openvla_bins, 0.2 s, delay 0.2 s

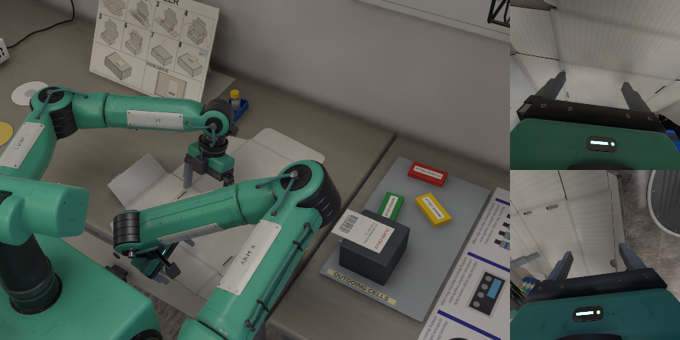R -177 204 1431, 31 38 87, -55 82 -16, 90. L -121 59 1545, -17 85 50, 76 43 -48, 110. Base. Camera 1177, -5 -69 -72

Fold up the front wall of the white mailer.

129 127 128 133 130 126 208 128 132 132 128 128 128 254 128 128 128
